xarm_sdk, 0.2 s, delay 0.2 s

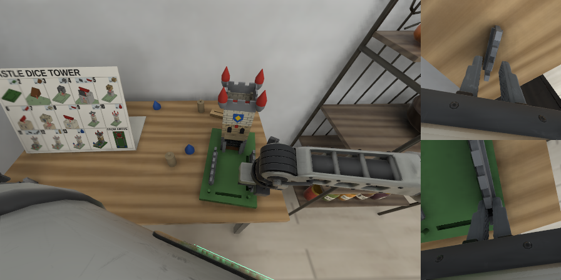R 330 -34 60, 19 4 -98, 20 -98 0, 8. L 70 680 64, 0 0 -100, -49 -87 0, 26. Base. Head 20 53. Camera 110 26 526, 57 21 -79, 34 -94 0
right.set_servo_cartesian([330.2, -33.9, 59.6, 180.0, -11.1, 11.5])
right.set_gripper_position(59)
left.set_servo_cartesian([69.8, 680.4, 64.0, 179.8, 0.2, -29.1])
left.set_gripper_position(198)
base.move(0.0, 0.0, 0.0)
head.move(20.0, 52.6)

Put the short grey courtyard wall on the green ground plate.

right.set_servo_cartesian([336.9, -21.1, 56.9, 179.9, -11.1, 11.5])
right.set_gripper_position(0)
left.set_servo_cartesian([69.7, 680.2, 64.1, 179.8, 0.2, -29.1])
head.move(19.9, 52.6)
